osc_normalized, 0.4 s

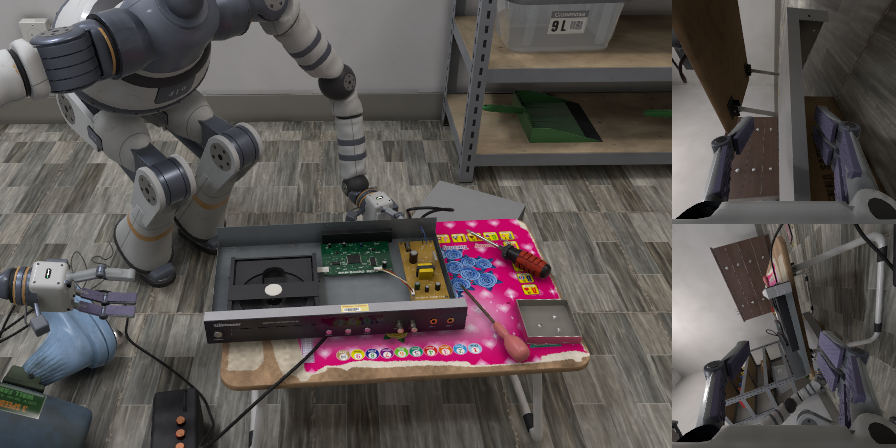R 395 -328 345, 61 77 -18, -33 5 -94, 85. L 480 313 126, 95 -30 -10, -10 -1 -99, 75. Camera 1240 -698 1133, -55 57 -61, 72 70 0

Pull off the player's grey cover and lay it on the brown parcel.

[0.000, -0.001, 0.000, 0.000, 0.000, 0.000, -0.41, -0.435, 0.140, 0.086, 0.121, 0.366, -0.015, -0.25]
